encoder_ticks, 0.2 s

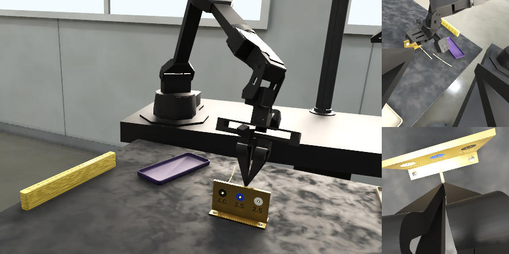R joints 38 30 87 162 -53 57, 490 -196 857, 30 -8 -95, -16 -99 3, 1. L joints 61 -10 116 43 7 137, 283 39 1107, 38 -85 -37, -91 -42 3, 66. Camera 1075 -161 1130, -93 -23 -29, -26 97 4
2482,2392,3041,3891,1449,2692,1,2737,1938,3368,2540,2130,3608,66

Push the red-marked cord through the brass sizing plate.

2482,2394,3038,3891,1449,2692,0,2737,1938,3368,2540,2130,3608,66
